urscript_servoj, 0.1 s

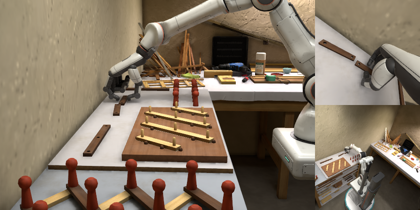R joints 17 27 87 10 36 -40, 755 -153 16, 0 -1 -100, 100 0 0, 13, tips 25 42 155, 25 91 157, 8 61 105, -14 57 94, -30 56 84. Torso joints 401. Base. Camera 543 1243 363, 5 -97 -25, -100 -5 -1
servoj([0.2998, 0.4703, 1.5200, 0.1794, 0.6361, -0.7045])
rq_move(231)
set_thumb([0.025, 0.042, 0.155])
set_index([0.025, 0.091, 0.157])
set_middle([0.008, 0.061, 0.105])
set_ring([-0.014, 0.057, 0.094])
set_little([-0.030, 0.056, 0.084])
set_torso([0.401])
set_base([0.000, 0.000, 0.0000])

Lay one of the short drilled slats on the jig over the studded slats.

servoj([0.3000, 0.4711, 1.5213, 0.1813, 0.6337, -0.7056])
rq_move(243)
set_thumb([0.024, 0.046, 0.155])
set_index([0.025, 0.085, 0.156])
set_middle([0.008, 0.062, 0.105])
set_little([-0.030, 0.055, 0.084])
set_base([0.000, 0.000, 0.0001])
